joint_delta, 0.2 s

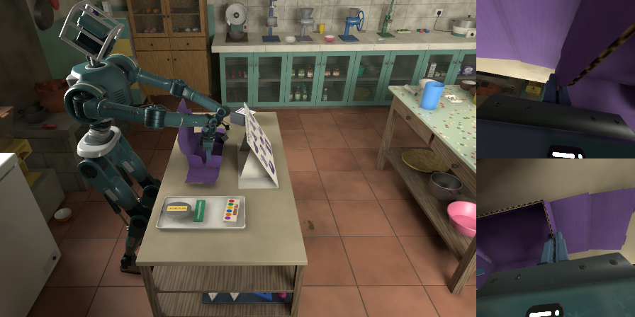R joints 86 15 -113 65 101 -69 49, 531 -91 69, -7 0 -100, -1 -100 0, 3. L joints 67 11 -85 37 93 -108 27, 467 152 49, -62 1 -78, -1 -100 0, 2. Torso joints 426. Base. Camera 734 -1469 980, -3 83 -55, 100 3 -1

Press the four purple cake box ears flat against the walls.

R467471512417545447439501 L499490498478499496491501 B500500500
